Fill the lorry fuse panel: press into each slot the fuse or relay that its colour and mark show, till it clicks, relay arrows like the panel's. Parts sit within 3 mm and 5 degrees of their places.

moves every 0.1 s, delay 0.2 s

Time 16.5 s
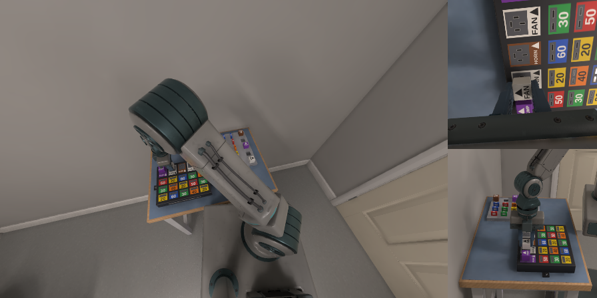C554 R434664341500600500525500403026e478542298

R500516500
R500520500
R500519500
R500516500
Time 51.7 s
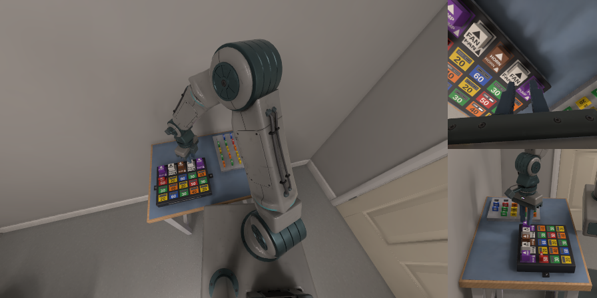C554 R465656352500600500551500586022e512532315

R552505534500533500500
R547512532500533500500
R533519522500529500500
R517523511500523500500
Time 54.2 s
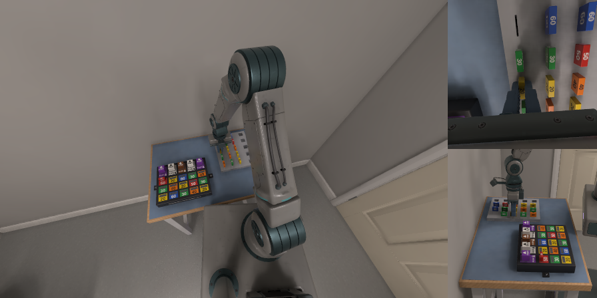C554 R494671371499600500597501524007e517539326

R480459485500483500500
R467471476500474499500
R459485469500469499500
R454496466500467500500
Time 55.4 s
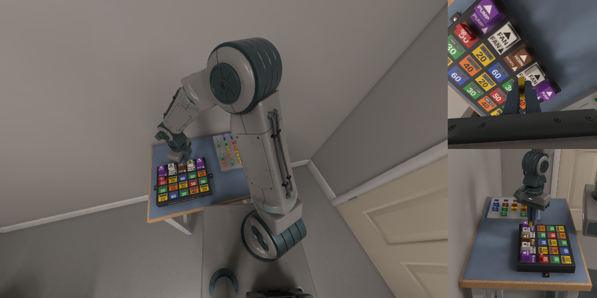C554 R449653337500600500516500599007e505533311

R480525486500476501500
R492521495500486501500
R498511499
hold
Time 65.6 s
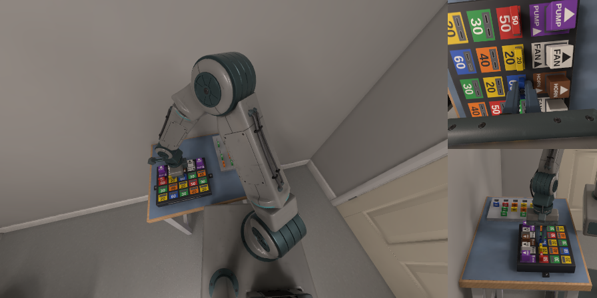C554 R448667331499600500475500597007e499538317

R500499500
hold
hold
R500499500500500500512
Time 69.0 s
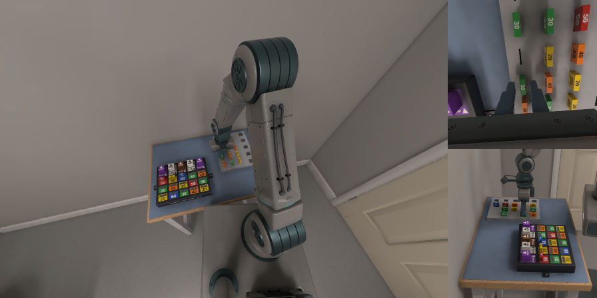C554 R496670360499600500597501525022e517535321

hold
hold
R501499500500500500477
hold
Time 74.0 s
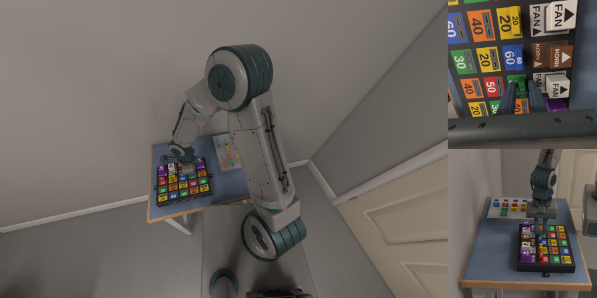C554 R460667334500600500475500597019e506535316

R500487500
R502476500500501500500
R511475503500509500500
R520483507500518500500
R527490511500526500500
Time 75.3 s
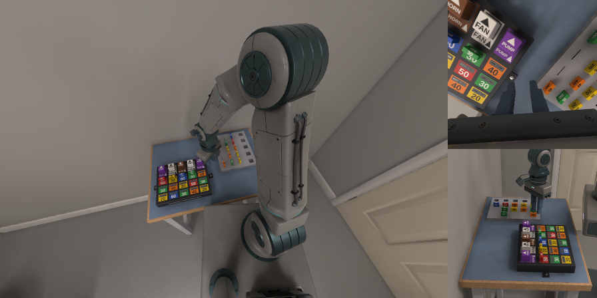C554 R487656344499600500567501575022e520526306

R527512510500532499500
R519519508500529500500
R512521505500524500500
R506515502500514500500
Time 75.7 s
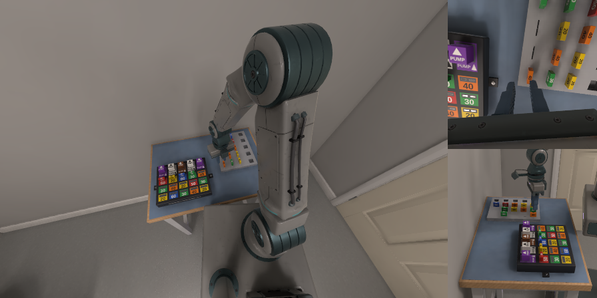C554 R498661349500600500593501537022e521527310

hold
hold
hold
R500509500
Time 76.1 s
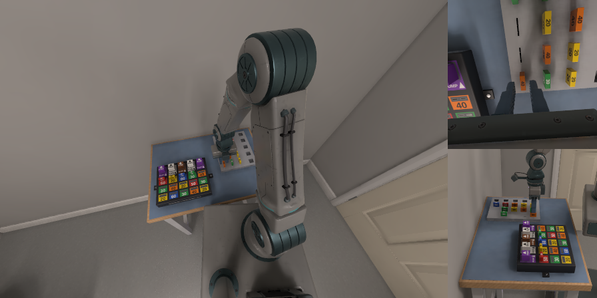C554 R499665350500600500597501525022e519529313

R500517500
R500517500
R500511500
R500505500
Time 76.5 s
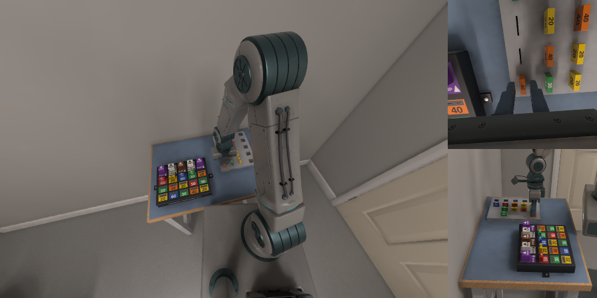C554 R499670349500600500597500525022e518532317

hold
hold
R500500500500500500477
hold
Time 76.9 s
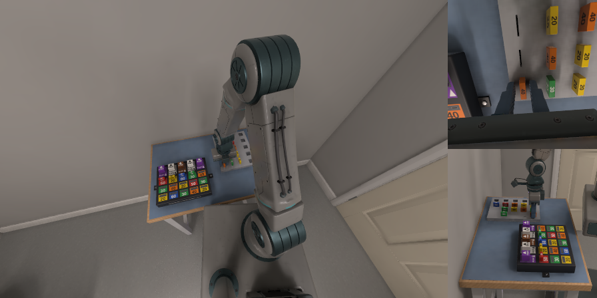C554 R499671350500600500597500525022e517533318

hold
hold
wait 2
R500489499
R500477499500499500500
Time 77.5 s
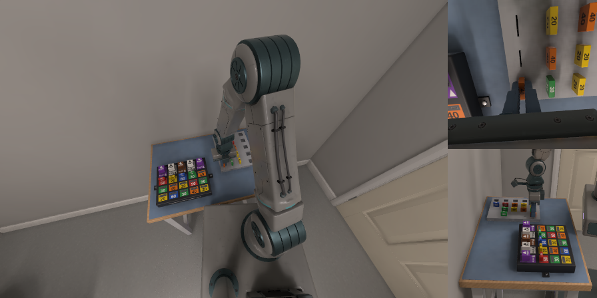C554 R499671350500600500597500525007e517533318

R500470499500491500500
R498471499500482500500
R492474497500474500500
R484478493500469500500
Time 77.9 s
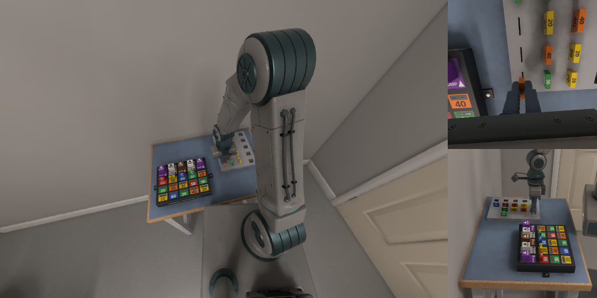C554 R499662349500600500594500533007e522527309

R478484490500467500500
R475490489500467500500
R474495489500467500500
R473498488500467500500
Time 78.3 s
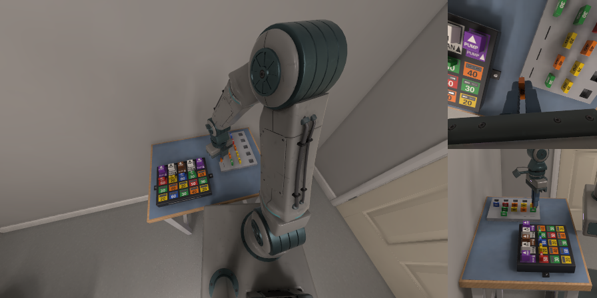C554 R492654346500600500570500571007e523524304

R473500488500467500500
R473502488500467500500
R474506488500467500500
R476510489500467500500
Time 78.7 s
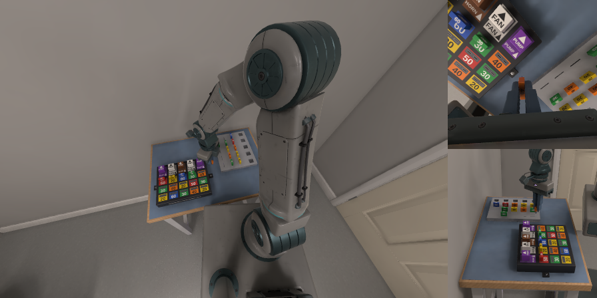C554 R480653341500600500528500596007e521525305

R482517492500471500500
R490522496500476500500
R495518498500486501500
R499510499500495500500
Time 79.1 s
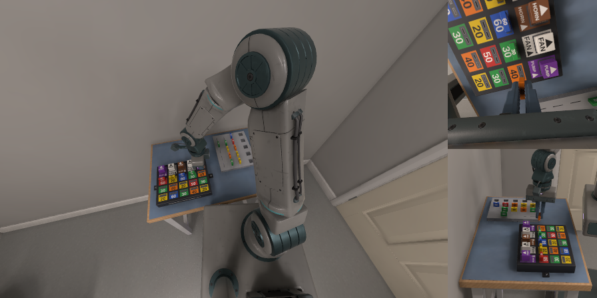C554 R472659337500600500483500599007e516529312

hold
hold
hold
hold
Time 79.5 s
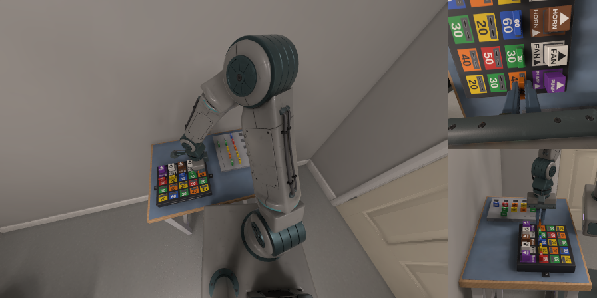C554 R471663336500600500475500597007e514531313

R500504500
R500508500
R500511500
R500512500
R500514500
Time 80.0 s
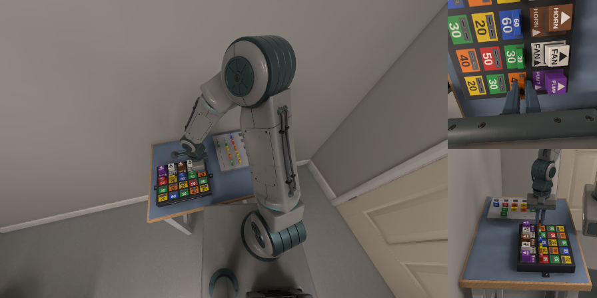C554 R471665336500600500475500597007e513532315

R500514500
R500512500
hold
hold
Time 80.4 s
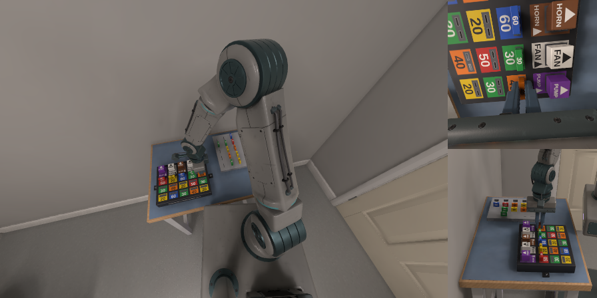C554 R471667337500600500475500597007e511533317

R500505499
R500500499
R500499499
hold
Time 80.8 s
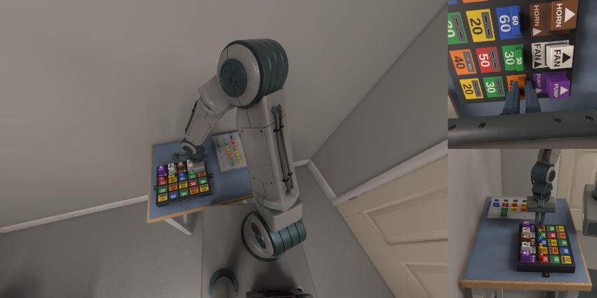C554 R471667336500600500475500597007e512533316

hold
R500499499499500500512
hold
hold
hold
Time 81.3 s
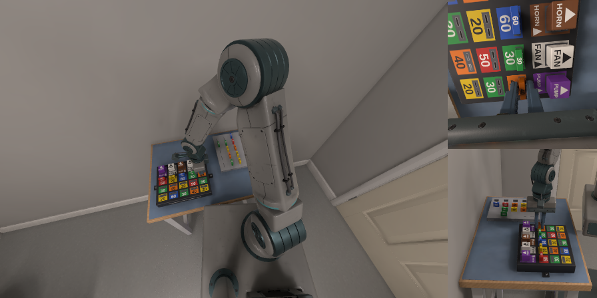C554 R471667336500600500475501597019e512533316

hold
hold
R500487500
R501476501500501500500
R510475504501509500500
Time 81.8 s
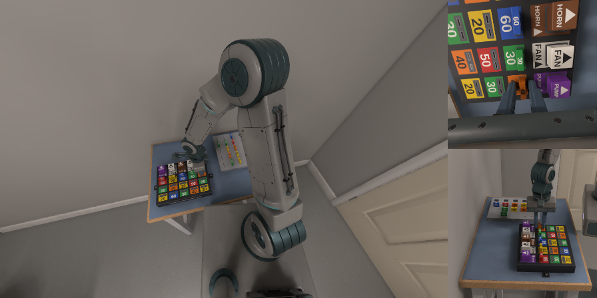C554 R471665336500600499475501597019e514532315

R520483507500518500500
R527490510500526500500
R529495512500531501503
R530498512500533500500
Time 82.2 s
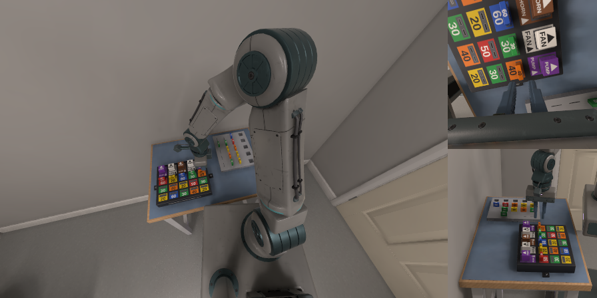C554 R478657339500600500498500600019e520527308

R531499512499534500500
R531499512500533500500
R531500512500533500500
R530502512500533500500
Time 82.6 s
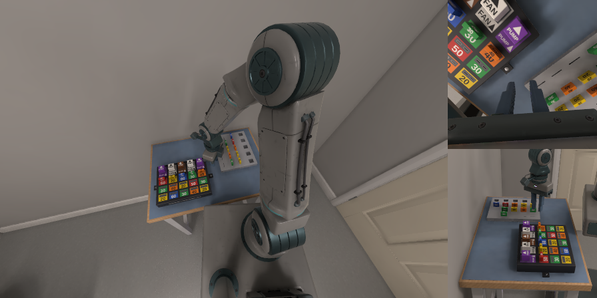C554 R491656345500600500546501589022e524525306

R530503512500533500500
R529507511500534500500
R527512510500533499500
R520518508500529499500
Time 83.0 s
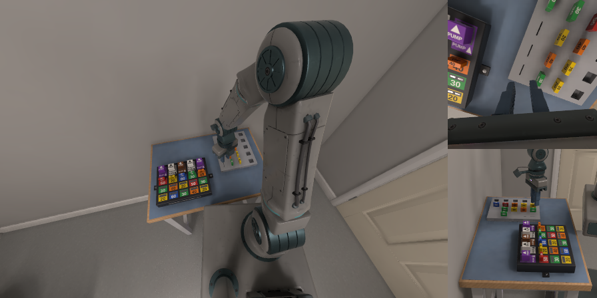C554 R503658350499600500583501556022e526525307

R512521505500523500500
R506515502500514500500
hold
hold
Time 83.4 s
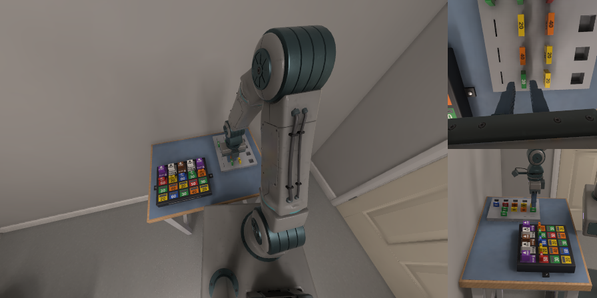C554 R510665352500600499597500525022e525529313

hold
R499508500
R499516500500501500500
R499517500
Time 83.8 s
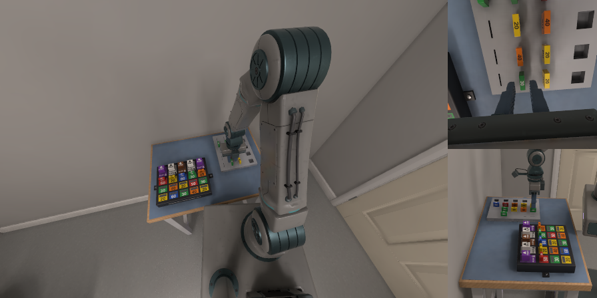C554 R509666352500600500597500524022e524529315

R500512500
hold
hold
hold
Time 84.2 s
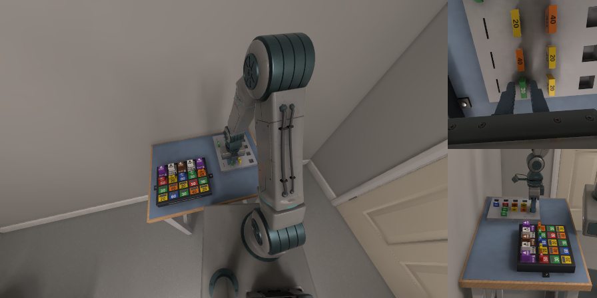C554 R509671352500600500597500523022e523532319

R500500500500500500477
hold
hold
hold
hold
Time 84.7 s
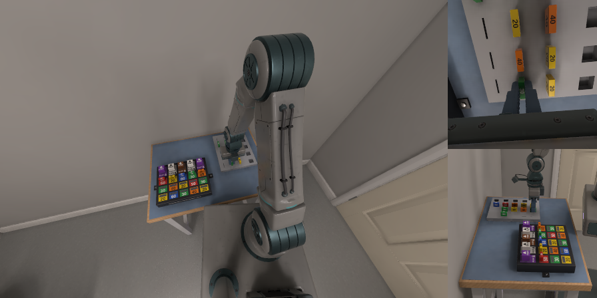C554 R509671352500600500597500523007e523532319

hold
R500485500
R498470499500498500500
R488459494500492500500
R475459489500485500500
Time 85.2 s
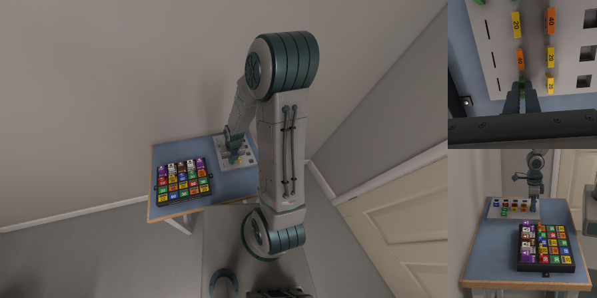C554 R509665352500600500597500524007e524529314

R460471483500478500500
R449486478500473500500
R444496476500471500500
R442499475500470500500
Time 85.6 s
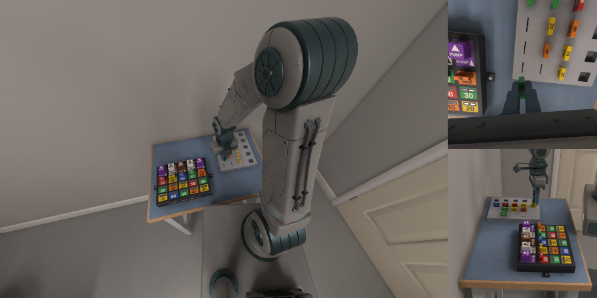C554 R494653345500600500585500552007e523524302

R443500475500471500500
R443500475500471500500
R443500475499471501500
R443500475499471501500
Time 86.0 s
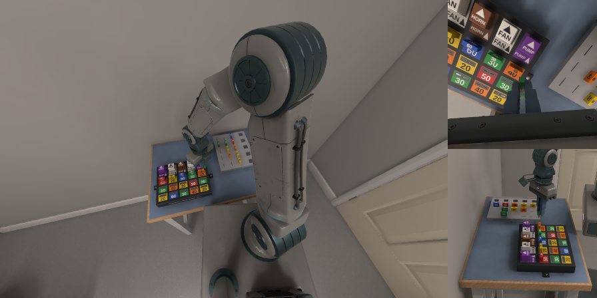C554 R470653334501600500556499583007e514525302

R443500475500471500500
R443501475500471500500
R444503475500471501500
R448508477500472501500
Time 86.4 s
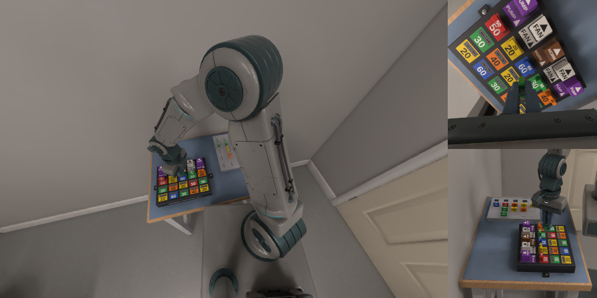C554 R446653323501600500515500599007e503530305

R462518484500475500500
R477525491500479500500
R491520497500488501500
R498511498
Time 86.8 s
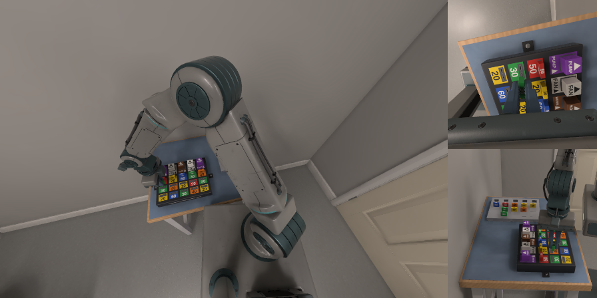C554 R429660316501600500478500598007e491539309

hold
hold
hold
hold
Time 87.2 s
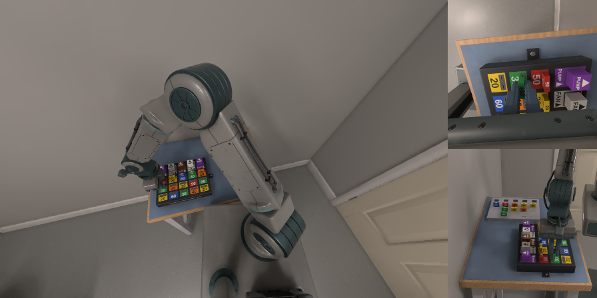C554 R428663315500600500475500597007e489540310

hold
R501503501
R501507501
R501511501
R500512500
